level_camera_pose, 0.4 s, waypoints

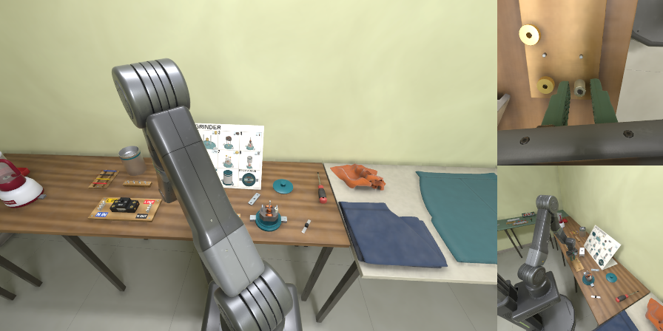R -189 707 493, 0 100 0, 8 0 -100, 23. Base. Camera 738, 0 64 76, 100 0 0
R453677373500600500508500400023 B500500500

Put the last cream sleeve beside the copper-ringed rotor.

R453677373500600500508500400009
